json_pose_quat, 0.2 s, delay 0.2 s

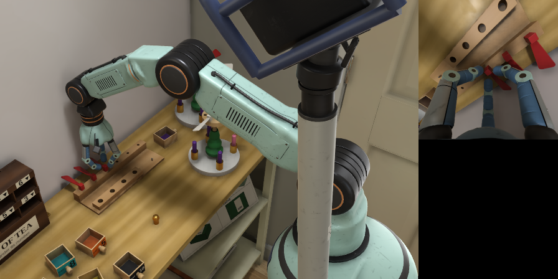R 611 38 843, -8 0 -100, 96 28 -8, 22, tips 0 -19 146, 16 10 146, -16 10 147. Base. Camera -197 725 1815, 41 -63 -65, -83 -55 1
{"arm": {"position": [0.611, 0.038, 0.843], "rotation": [0.033, -0.602, -0.798, 0.024], "gripper": 0.022, "thumb": [0.000, -0.019, 0.146], "index": [0.016, 0.010, 0.146], "middle": [-0.016, 0.010, 0.147]}, "base": [0.000, 0.000, 0.000]}

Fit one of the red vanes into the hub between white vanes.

{"arm": {"position": [0.610, 0.037, 0.833], "gripper": 0.000, "thumb": [0.000, -0.014, 0.146], "index": [0.009, 0.005, 0.146], "middle": [-0.009, 0.005, 0.147]}}
